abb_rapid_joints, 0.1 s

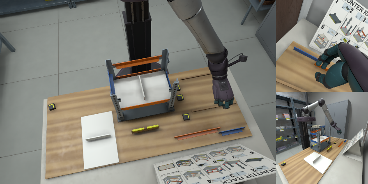R joints -7 80 31 82 44 -36 -44, 610 272 150, 7 15 -99, 100 -3 7, 14, tips 15 33 124, 24 62 126, 7 61 125, -10 40 66, -21 39 60. Torso joints 972. Base. Camera 930 -140 992, -47 4 -88, 19 98 -5
MoveAbsJ [-6.8,79.7,30.8,82.4,44.4,-36.2,-44.0], vmax, fine, tool0;
g_MoveTo 13.8;
Set_thumb [15.1,32.6,124.0];
Set_index [24.2,61.6,125.6];
Set_middle [6.6,61.3,124.9];
Set_ring [-10.0,40.4,66.2];
Set_little [-21.1,38.7,60.1];
Set_torso [972.0];
Set_base [0.0,0.0,0.0];

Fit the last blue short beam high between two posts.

MoveAbsJ [-10.5,88.3,28.4,64.5,50.2,-27.2,-50.8], vmax, fine, tool0;
g_MoveTo 13.9;
Set_thumb [15.1,32.9,123.9];
Set_index [24.2,62.0,125.6];
Set_middle [6.5,61.9,124.9];
Set_ring [-10.0,40.5,66.2];
Set_little [-20.8,38.6,60.1];
